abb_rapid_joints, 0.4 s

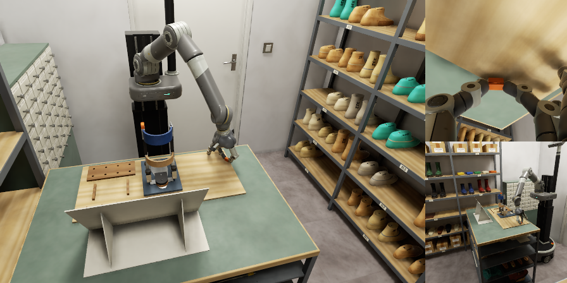R joints -22 52 8 91 1 45 154, 553 334 41, -13 20 -97, -85 -53 0, 19, tips 0 -23 175, 30 101 174, 0 20 178, -30 104 172. Torso joints 862. Base. Camera 1594 -71 858, -80 25 -55, 27 96 4
MoveAbsJ [-22.2,51.6,7.6,91.4,0.8,45.5,153.5], vmax, fine, tool0;
g_MoveTo 19.5;
Set_thumb [0.0,-22.8,175.4];
Set_index [30.3,100.9,174.0];
Set_middle [0.0,20.0,177.7];
Set_ring [-30.3,104.4,172.2];
Set_torso [861.9];
Set_base [0.0,0.0,0.0];

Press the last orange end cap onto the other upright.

MoveAbsJ [-19.4,42.3,6.1,94.8,-0.1,52.6,150.8], vmax, fine, tool0;
g_MoveTo 4.4;
Set_thumb [0.0,-11.8,172.4];
Set_index [30.3,96.3,175.5];
Set_middle [0.0,3.0,171.6];
Set_ring [-30.3,97.9,174.7];
Set_base [-0.2,0.0,0.0];
